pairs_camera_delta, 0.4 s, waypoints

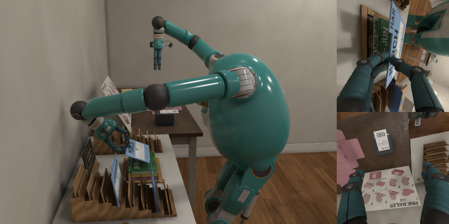R -59 -266 1650, -1 96 28, -2 28 -96, 126, tips 0 -75 146, 12 74 147, -12 74 147. L -165 134 1161, 68 60 43, 68 -73 -5, 0, tips 0 1 143, 12 -13 149, -12 -14 150. Base. Camera 576, 1 -96 -28

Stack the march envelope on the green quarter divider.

R: position x=+0 y=+0 z=+0 | L: position x=+20 y=+1 z=+1 rotation rx=+0.3 ry=+0.6 rz=-3.2 thumb thumb_x=+0 thumb_y=-9 thumb_z=-5 index index_x=+0 index_y=+14 index_z=-6 middle middle_x=+0 middle_y=+13 middle_z=-5
